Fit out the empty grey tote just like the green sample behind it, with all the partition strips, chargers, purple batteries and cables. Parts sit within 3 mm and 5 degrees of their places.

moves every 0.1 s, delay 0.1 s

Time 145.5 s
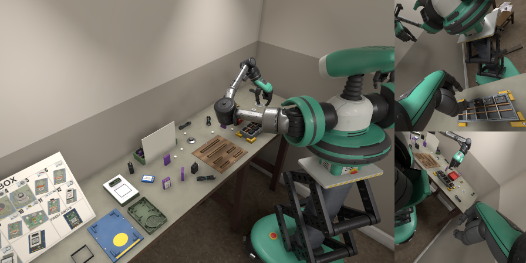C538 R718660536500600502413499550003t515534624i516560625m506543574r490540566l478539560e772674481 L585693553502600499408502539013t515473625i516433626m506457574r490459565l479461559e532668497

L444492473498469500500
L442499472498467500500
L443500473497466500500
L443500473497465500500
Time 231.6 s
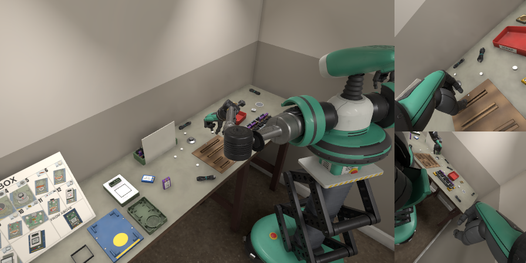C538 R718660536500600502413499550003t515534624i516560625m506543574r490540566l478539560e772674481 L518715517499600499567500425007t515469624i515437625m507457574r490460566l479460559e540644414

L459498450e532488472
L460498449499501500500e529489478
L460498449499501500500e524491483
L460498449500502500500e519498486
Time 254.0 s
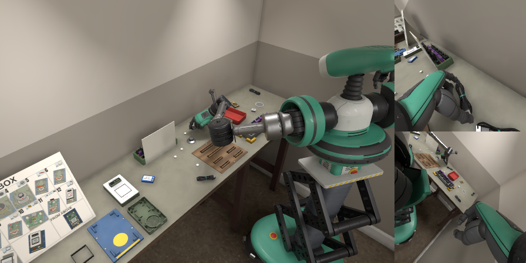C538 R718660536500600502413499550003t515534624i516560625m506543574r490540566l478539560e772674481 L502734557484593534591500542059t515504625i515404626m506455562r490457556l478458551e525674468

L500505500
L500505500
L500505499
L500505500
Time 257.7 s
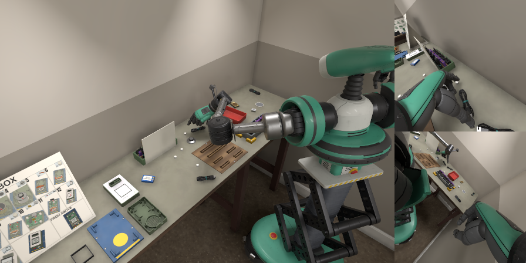C538 R718660536500600502413499550003t515534624i516560625m506543574r490540566l478539560e772674481 L502726557484592534591500542076t515511623i520395624m505444608r490460566l479461560e524671467

Lm501461508
Lm501482500
hold
L501498501t500498501i500503501m500503500
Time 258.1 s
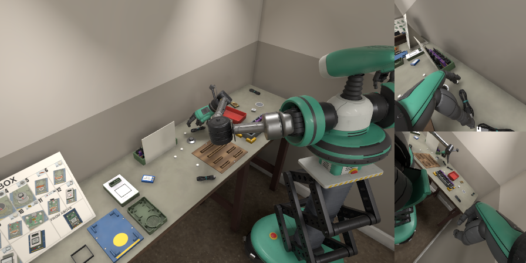C538 R718660536500600502413499550003t515534624i516560625m506543574r490540566l478539560e772674481 L502726557484592534591500542096t515512623i523394624m506396625r490460566l479461560e524671467

L505493504498502499500t500492501i500508501m500510500
L510489510496505498500t500489501i500512501m500512500
L515492524490512496500t500487501i500512500m500512500
L519498536484519495500i501510500m500512500
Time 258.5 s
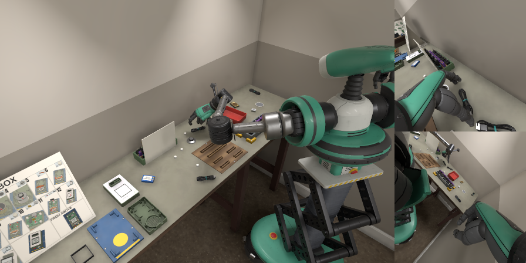C538 R718660536500600502413499550003t515534624i516560625m506543574r490540566l478539560e772674481 L504724559486594532592500539088t515506624i523403626m506403625r490460566l479461560e524671469

L521501541482522495500i501511500m500512500
L521502540482522497500t500497498i500511500m500512500
L518504535485518498500t500492499i500511500m500510500
L515507528489513499500t500490500i500505500m500505500
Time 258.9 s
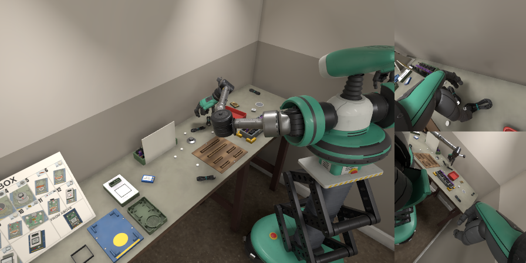C538 R718660536500600502413499550003t515534624i516560625m506543574r490540566l478539560e772674481 L515724576500600506600500506061t515495625i524418626m506419625r490460566l479461560e531675491

L509511517495507500500t499489500i500504500m500503500
L504513507499503501500t500498500i500503500m500503500
L501510501t500493499i499507499m500506499r500500498l500500498
Lt500498500i500501500m500501500r500501500l501500500
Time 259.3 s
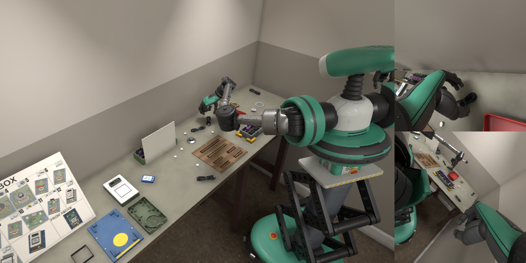C538 R718660536500600502413499550003t515534624i516560625m506543574r490540566l478539560e772674481 L518729582500600499600500497047t515485625i524423626m506424625r490460566l479461560e534677496

Lt500495500i500501500m500501500r499500500
Lt500499500i500497500m500497500r500500501l500500501
Lm500498500
L500504500
L500508500
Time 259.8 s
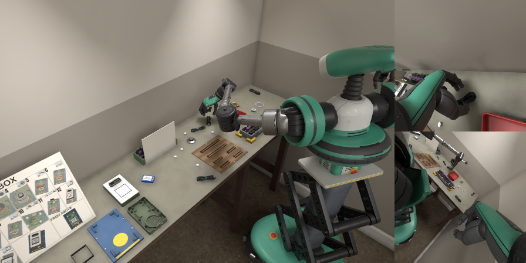C538 R718660536500600502413499550003t515534624i516560625m506543574r490540566l478539560e772674481 L518729582500600499600500497042t515482624i523425625m506425625r490460566l479461560e534677496

L500511500500501500500
L500513500e500501500
L500512500
L500510500
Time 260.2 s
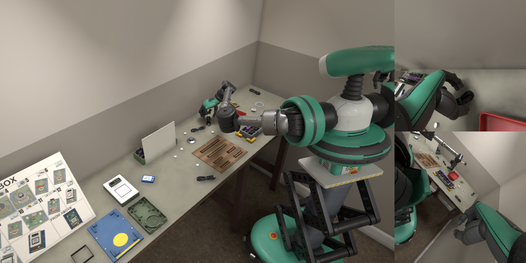C538 R718660536500600502413499550003t515534624i516560625m506543574r490540566l478539560e772674481 L518734582500600499600500496043t515482624i523424625m506424625r490460566l478461560e535678496

L501508500
L500506500500501500500
L500503500
hold
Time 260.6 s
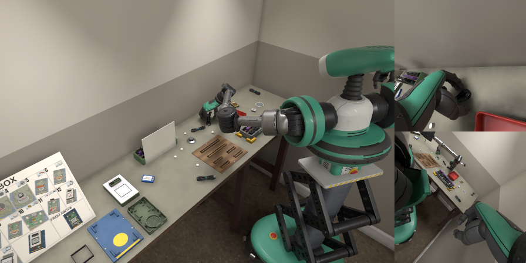C538 R718660536500600502413499550003t515534624i516560625m506543574r490540566l478539560e772674481 L518738582500600499600500495043t515482624i523424625m506424625r490460566l478461560e535679496

hold
Lt500498500i500502500m500502500
Lt500495500i500505500m500505500
hold
Lt500496500i500504500m500505500
Lt500497500i500504500m500505500
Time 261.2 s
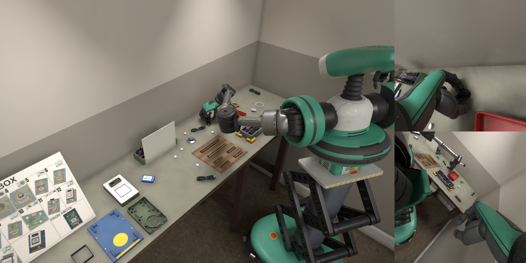C538 R718660536500600502413499550003t515534624i516560625m506543574r490540566l478539560e772674481 L518738582500600499600500495035t515478624i523428625m506428625r490460566l478461560e535679496

Lt500497500i500504500m500505500
Lt500497500i500504500m500505500
Lt500501500i500504500m500499500
Lt500496499i500501499m500502499
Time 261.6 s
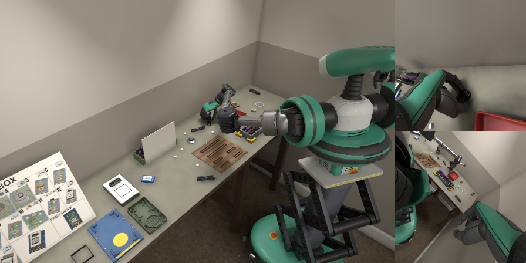C538 R718660536500600502413499550003t515534624i516560625m506543574r490540566l478539560e772674481 L518738582500600499600500495029t515477624i523432625m506432626r490460566l478461560e535679496

Lt500489498i500503499m500504498r500500498l501500498
Lt501482495i499506498m500508497r500500497
Li499507498m500508497l501500497
L500499500t501484496i499508498m500509497r500500497l501500497
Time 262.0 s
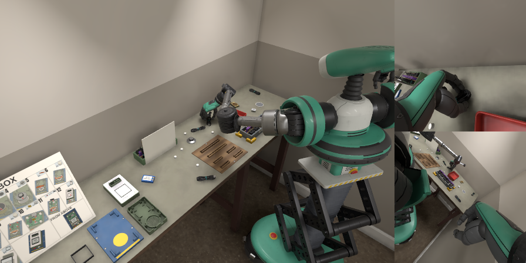C538 R718660536500600502413499550003t515534624i516560625m506543574r490540566l478539560e772674481 L518738582500600499600500495028t515475624i524432625m506432625r490460564l479461558e535679496

L500495500r500500497
L500490499r500500497l500500498
L500485499r500500497l500500498
L500483500
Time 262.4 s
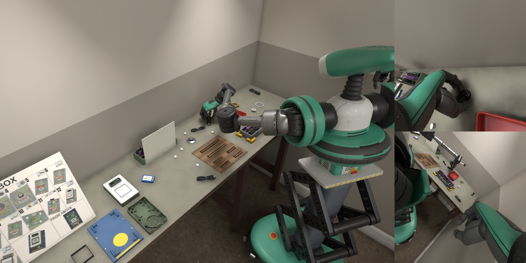C538 R718660536500600502413499550003t515534624i516560625m506543574r490540566l478539560e772674481 L518736582500600499600500495027t515475624i524433625m507433625r490460561l479461555e535679496

L500484500r500499497l500499498
L500487500
L500490500
L500492500r499499499l500499498
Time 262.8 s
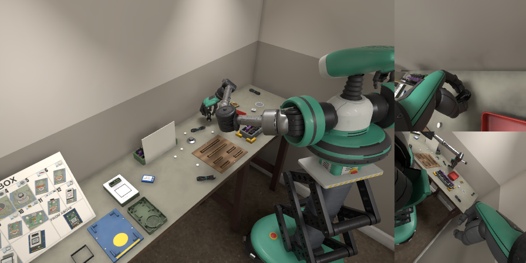C538 R718660536500600502413499550003t515534624i516560625m506543574r490540566l478539560e772674481 L518730582500600499600500495027t515475624i524433625m507433625r490460558l479460553e534677496

hold
L499498500
Lt502484496r500499499l500499499
hold
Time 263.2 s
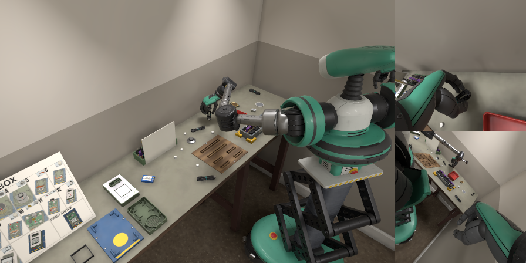C538 R718660536500600502413499550003t515534624i516560625m506543574r490540566l478539560e772674481 L518728582500600499600500495027t515475624i524433625m507433625r490459557l478459551e534676496

hold
Rt500495501i500507502m500500505
Rt499481503i500521503m499504522
Rt499466501i503534501m498527543
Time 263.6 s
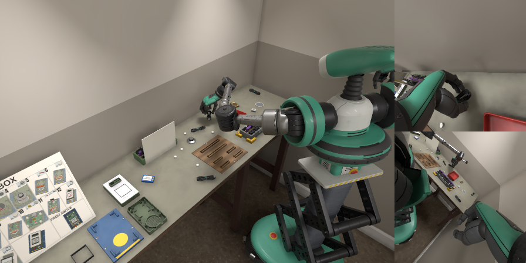C538 R718660536500600502413499550007t515531625i516564627m506543577r490540566l478539560e772674481 L518728582500600499600500495027t516475624i524433625m507433625r490458556l478458551e534676496

Rt500461498i506533498m498551545
Rt501471496i507526496m501551529
Ri506514497m502540509
Ri503506498m502520500
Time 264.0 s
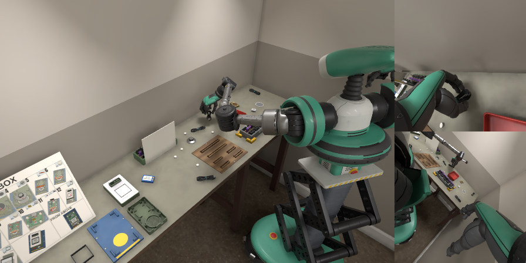C538 R718660536500600502413499550091t515491624i522603625m505592626r490540566l478539560e772674481 L518728582500600499600500495027t516475624i524433625m507433625r490458556l478458551e534676496

hold
L500498500
L500487500
L500474500
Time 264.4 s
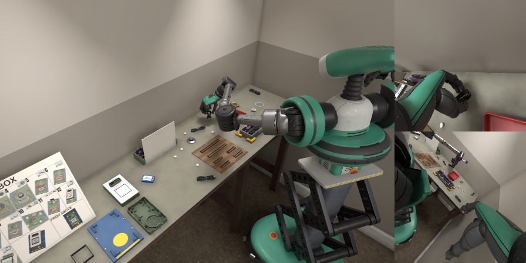C538 R718660536500600502413499550096t515488623i524605624m506606625r490540566l478539560e772674481 L518727582500600499600500495027t516475624i524433625m507433625r490458556l478458551e534676496

L500466499
L501465499e497485501
L501471500
L500478500
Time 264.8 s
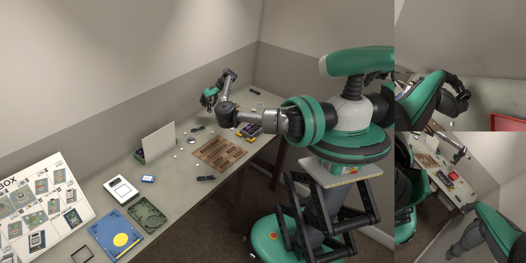C538 R718660536500600502413499550096t515488623i524606624m506606625r490540566l478539560e772674481 L518713582500600499600500495027t516475624i524433625m507433625r490458556l478458551e533671496

L500489500
hold
hold
L500499500
L502498500500502500500
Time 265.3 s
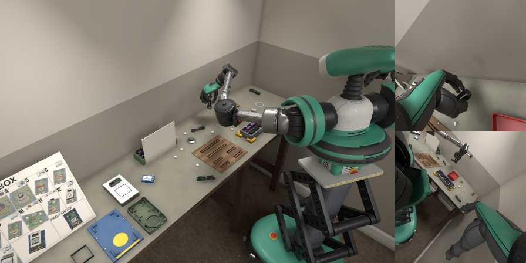C538 R718660536500600502413499550096t515488623i524606624m506606625r490540566l478539560e772674481 L518709582500600499600500495027t516475624i524433625m507433625r490458556l478458551e533669496

L505496502500509500500
L510494503500518500500e493492489
L517491503500526500500e489486482
L524489501500535500500e487485477
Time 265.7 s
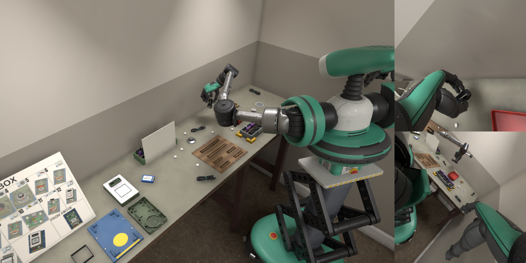C538 R718660536500600502413499550096t515488623i524606624m506606625r490540566l478539560e772674481 L521707583500600499597500477027t516475624i524433625m507433625r490458556l478458551e530666492

L532490496500543499500e486485470
L540491490500549499500e486482464
L544494484500550499500e488482462
L545496480500548499500e491486465
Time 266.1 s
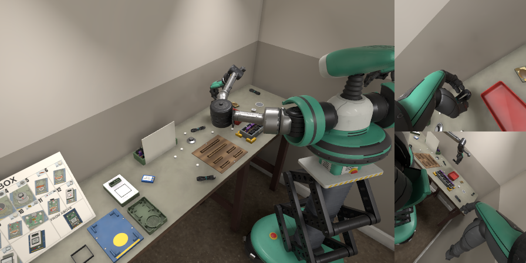C538 R718660536500600502413499550096t515488623i524606624m506606625r490540566l478539560e772674481 L536703581500600499563499422027t516475624i524433625m507433625r490458556l478458551e524659478

L544497477500544499500e494489470
L542498477500539499500e496491475
L538498478500534499500e498493481
L534497479500528499500e499494486
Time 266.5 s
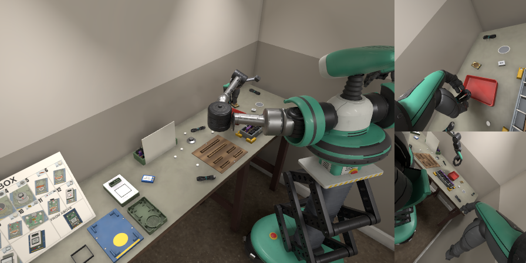C538 R718660536500600502413499550096t515488623i524606624m506606625r490540566l478539560e772674481 L554702571499600499506499400027t516475624i524433625m507433625r490458556l478458551e522655468

L528497482500522499500e499496489
L520498487500516499500e500498495
L511499493499509499500t500484496m499508497r500499500e500499498
hold
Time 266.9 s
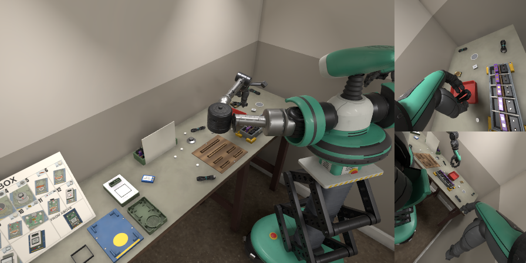C538 R718660536500600502413499550096t515488623i524606624m506606625r490540566l478539560e772674481 L565701564500600499478499402027t516475624i524433625m507433625r490458556l478458551e522654465

hold
hold
hold
L495492496
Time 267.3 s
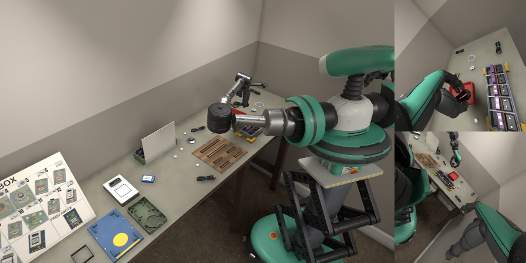C538 R718660536500600502413499550096t515488623i524606624m506606625r490540566l478539560e772674481 L565701564500600498475499403027t515475624i523433625m506433625r490457556l478458551e522654465

L488485490500498500500
L478487480500496500500
L468492471501494500500
L461495464500492500500
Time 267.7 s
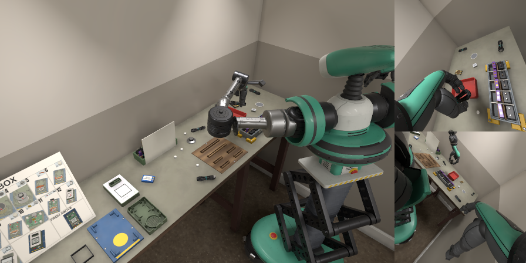C538 R718660536500600502413499550096t515488623i524606624m506606625r490540566l478539560e772674481 L556696556500600499481499402027t515475624i523433625m506433625r490457556l478458551e522654453

L457495461500490500500
L456495460499489500500
L456494461499490500500e514510457
L460495465499491500500
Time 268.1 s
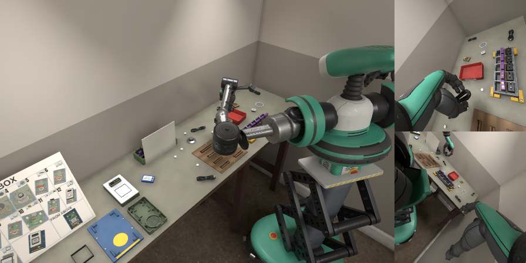C538 R718660536500600502413499550096t515488623i524606624m506606625r490540566l478539560e772674481 L538694539501600499496499400027t515475624i523433625m506433625r490457556l478458551e528657432

L464496469500492500500
L470498473499494500500
L476500478499496500500
L484506486
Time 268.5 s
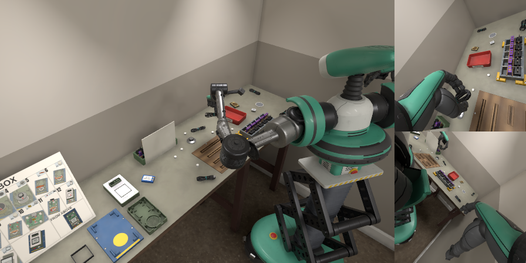C538 R718660536500600502413499550096t515488623i524606624m506606625r490540566l478539560e772674481 L525693529501600499504499400027t515475624i523433625m506433625r490457556l478458551e532659423

L492510493
L497508498
hold
hold
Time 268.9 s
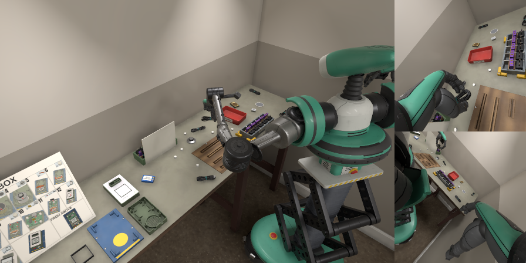C538 R718660536500600502413499550096t515488623i524606624m506606625r490540566l478539560e772674481 L522696526501600499505499400027t515475624i523433625m506433625r490457556l478458551e534660420

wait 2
R498499500500499501500
R495497500501497502500e501496496
R492495499502494503500e501491494
R489493498502493505500e501491494
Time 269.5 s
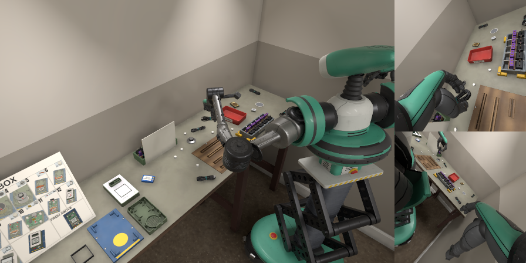C538 R717659536498600503412497547096t515488623i524606624m506606625r490540566l478539560e772673480 L522696526501600499505499400027t515475624i523433625m506433625r490457556l478458551e534660420

R486491499502491507500e502490493
R483489500503490509500e501484492
R480486500504489510500e501481490 Le500499501
R478483501505489511500e501478489
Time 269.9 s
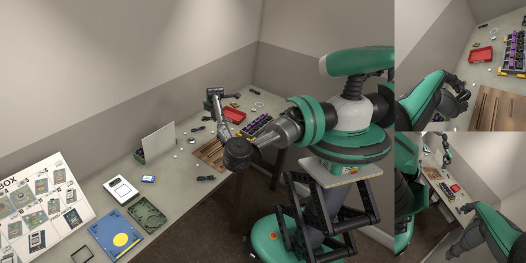C538 R708654536486599507406484531096t515488623i524606624m506606625r490540566l478539560e773665477 L522696526501600499505499400027t515475624i523433625m506433625r490457556l478458551e534660420

R476481502505490513500e500476490
R474479504506490514500e499473492
R472476507507492515500e499473493
R471475510506494516500e498471496
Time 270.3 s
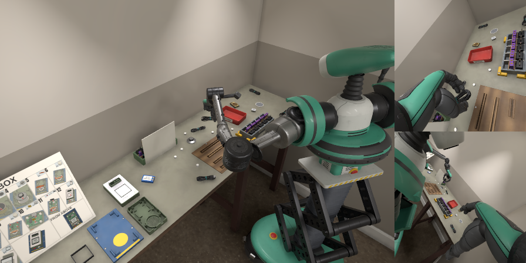C538 R698646538469594511407467516096t515488623i524606624m506606625r490540566l478539560e773657474 L522696526501600499505499400027t515475624i523433625m506433625r490457556l478458551e534660420

R472474514506495516500e498470498
R473474517506497516500e497470501
R473476520506500515500e496471503
R475478522506502514500e495472505
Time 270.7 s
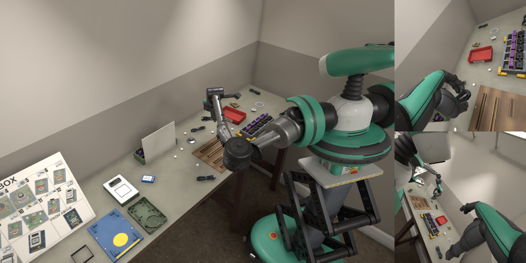C538 R685635544448584517416447506096t515488623i524606624m506606625r490540566l478539560e772644475 L522696526501600499505499400027t515475624i523433625m506433625r490457556l478458551e534660420

R477481524505504513500e494474507
R479484525504505512500e494476509
R481488526503506510500e494479511
R484491525502507508500e494481511
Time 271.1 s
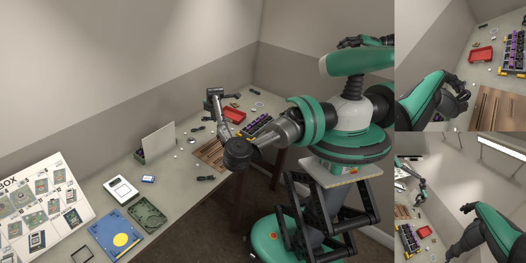C538 R674626555436573525426433506096t515488623i524606624m506606625r490540566l478539560e770632478 L522696526501600499505499400027t515475624i523433625m506433625r490457556l478458551e534660420

R486494523502507506500e495485511
R489496520501506505500e496488510
R492498516501505504500e497491509
R494499512501504503500e498493506
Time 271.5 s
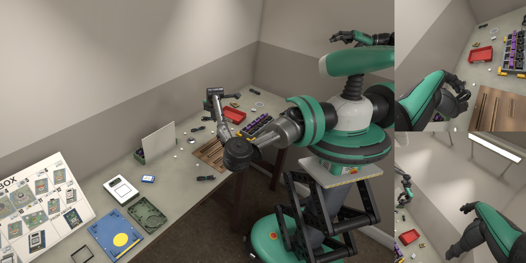C538 R668624566433566533433427511096t515488623i524606624m506606625r490540566l478539560e767623484 L522696526501600499505499400027t515475624i523433625m506433625r490457556l478458551e534660420

R496500508500503502500e498496504
R498500504
hold
hold
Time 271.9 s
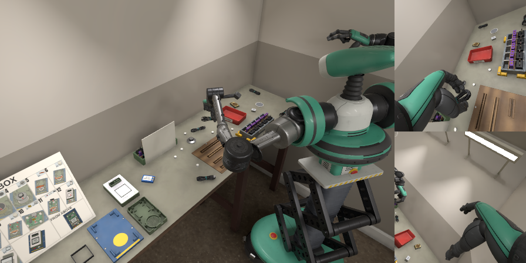C538 R667624568432565534435425513096t515488623i524606624m506606625r490540566l478539560e767622486 L522696526501600499505499400027t515475624i523433625m506433625r490457556l478458551e534660420

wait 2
R500500500
hold
R499500502500501500500
R498500506500502501500
R495501510500503501500e497494506
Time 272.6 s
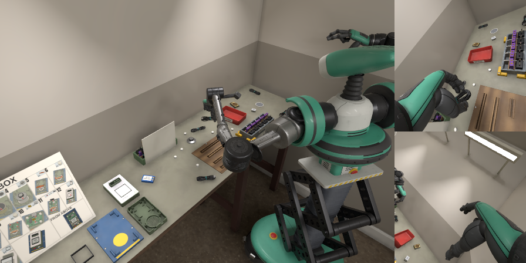C538 R667624569433565535435425514096t515488623i524606624m506606625r490540566l478539560e767622486 L522696526501600499505499400027t515475624i523433625m506433625r490457556l478458551e534660420

R493502515500505501500e495490508
R492504520499507501500e495489512
R491507523499508501500e494490516
R490511526498509501500e493490519
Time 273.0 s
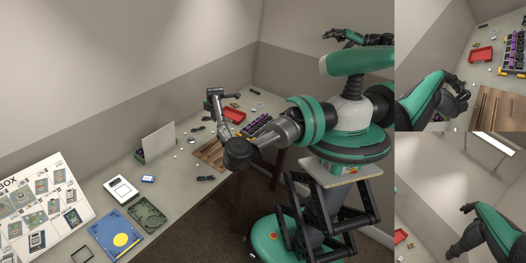C538 R664625576434564539437424520096t515488623i524606624m506606625r490540566l478539560e765619490 L522696526501600499505499400027t515475624i523433625m506433625r490457556l478458551e534660420

R490516529497511499500e492490522
R490522531496512497500e491490525
R490529531494513495500e490492527 Le500503500
R491537529492513493500
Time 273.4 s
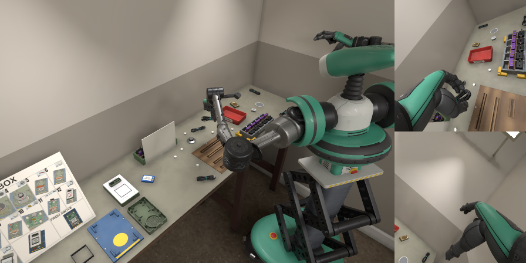C538 R659633589443568545440428533096t515488623i524606624m506606625r490540566l478539560e761614499 L522696526501600499505499400027t515475624i523433625m506433625r490457556l478458551e534660420

R493543525491512491500e490498531
R494548519490511489500e490501531
R496554512488509487500e490504531
R497556506486507486500e490506531
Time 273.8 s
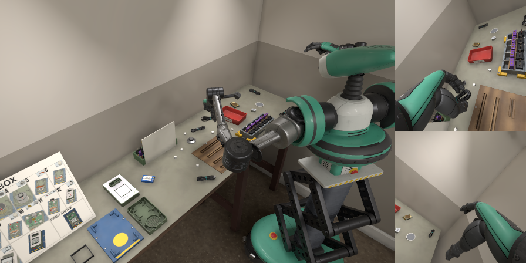C538 R657653599461582542438443554096t515488623i524606624m506606625r490540566l478539560e756612512 L522696526501600499505499400027t515475624i523433625m506433625r490457556l478458551e534660420

R498554499485505486500e490508529
R499552492485503486500e491509526
R500549487485501486500e491510524
R501543485486500487500e492509521
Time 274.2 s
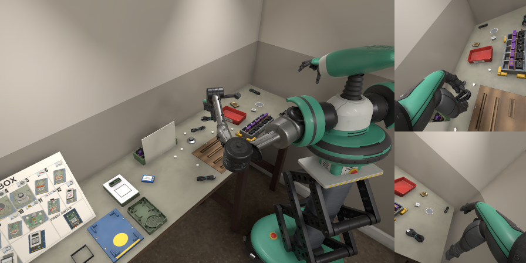C538 R656678597482595524433470568096t515488623i524606624m506606625r490540566l478539560e752615525 L522696526501600499505499400027t515475624i523433625m506433625r490457556l478458551e534660420

R501536484487499489500e493508517
R501528484489498492500e495509514
R501522486491498494500e497509511
R501515489494498495500e497505507
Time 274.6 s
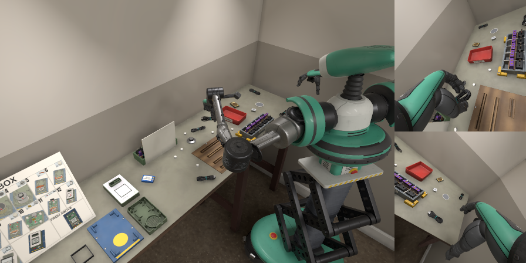C538 R657693590497600506429493570096t515488623i524606624m506606625r490540566l478539560e749619533 L522696526501600499505499400027t515475624i523433625m506433625r490457556l478458551e534660420

R500508494496499497500e498502504
R499502497
hold
hold
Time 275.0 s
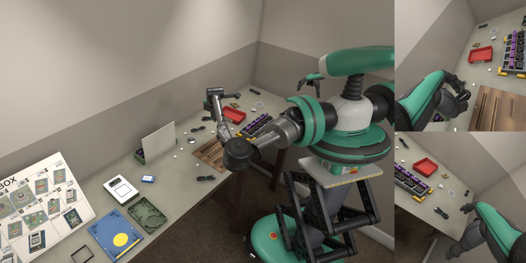C538 R657696587500600501428499569096t515488623i524606624m506606625r490540566l478539560e748620535 L522696526501600499505499400027t515475624i523433625m506433625r490457556l478458551e534660420

hold
B499501504
B497502515
R500499500 B495503529
B493505543
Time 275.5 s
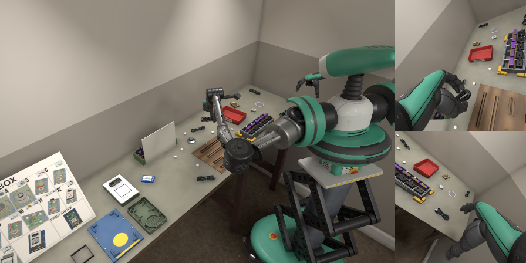C538 R653696587500600501426499567096t515488623i524606624m506606625r490540566l478539560e744620538 L520696521501600499508498400027t515475624i523433625m506433625r490457556l478458551e536660414

B491507554
B489507563
B487508570
B487508573
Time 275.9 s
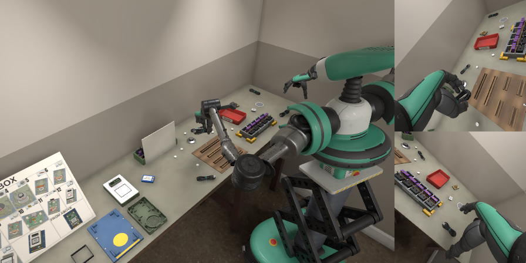C538 R634696582500600501417499556096t515488623i524606624m506606625r490540566l478539560e732620545 L511696497501600499523499403027t515475624i523433625m506433625r490457556l478458551e542660395

B487508572
B488508569
B489507563
B491506553
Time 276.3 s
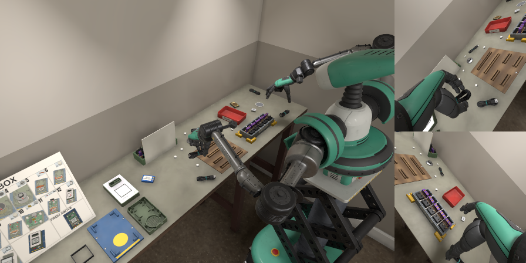C538 R608696569500600501407499537096t515488623i524606624m506606625r490540566l478539560e711620554 L506696460501600499543499410027t515475624i523433625m506433625r490457556l478458551e557660367

B493505541
B495504527
B498502512
hold
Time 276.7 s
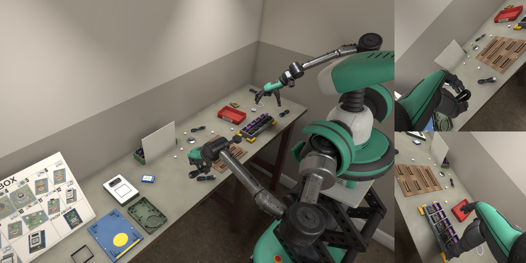C538 R594696558500600501403499525096t515488623i524606624m506606625r490540566l478539560e698620557 L506696438501600500554499416027t515475624i523433625m506433625r490457556l478458551e569660352

hold
hold
hold
hold
